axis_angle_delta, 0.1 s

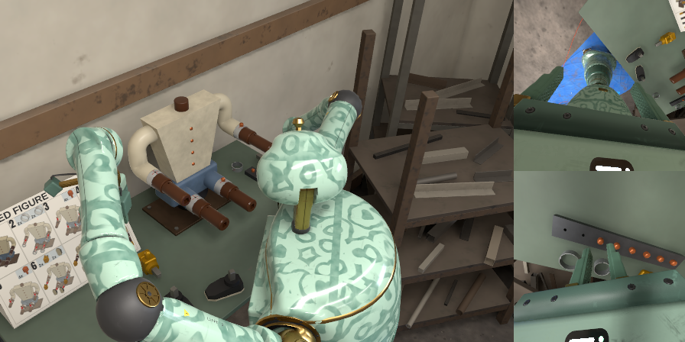R 113 -700 80, 2 1 -100, 100 -7 2, 25. L 403 83 512, 0 0 -100, 0 -100 0, 110. Base. Camera 29 788 1268, 11 -78 -61, -99 -15 2

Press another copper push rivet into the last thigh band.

right position: 0.3 -0.1 -1.9; rotation: -0.40 0.76 -0.51 1.4
left position: 0.0 0.0 0.0
base: 0.0 0.0 0.0
